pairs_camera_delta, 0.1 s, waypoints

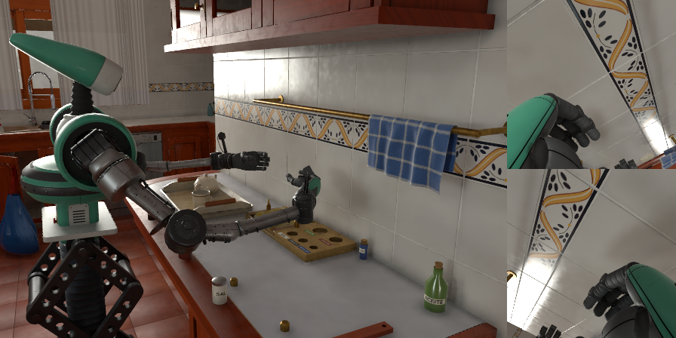R 135 21 1353, -49 -33 81, 87 -11 48, 32, tips 15 24 124, 21 70 125, 4 70 125, -13 71 122, -28 72 109. L 21 -42 1577, 38 8 -92, -92 9 -37, 32, tips 15 -24 124, 21 -70 126, 4 -71 125, -13 -70 122, -27 -72 109. Base. Camera 591, -1 -97 -23

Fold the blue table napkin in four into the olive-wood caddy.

R: position x=+6 y=-3 z=-6 rotation rx=+3.7 ry=+0.6 rz=+1.5 grip=-1 thumb thumb_x=+0 thumb_y=+0 thumb_z=+0 index index_x=+0 index_y=-1 index_z=+0 middle middle_x=+0 middle_y=-1 middle_z=+0 little little_x=+0 little_y=+0 little_z=+0 | L: position x=+3 y=-4 z=+0 rotation rx=-4.0 ry=-0.9 rz=-2.5 grip=+1 thumb thumb_x=+0 thumb_y=+0 thumb_z=+0 index index_x=+0 index_y=+1 index_z=+0 middle middle_x=+0 middle_y=+1 middle_z=+0 ring ring_x=+0 ring_y=+1 ring_z=+0 little little_x=+0 little_y=+0 little_z=+0 | base forward=+0 left=+0 turn_left=+0.0
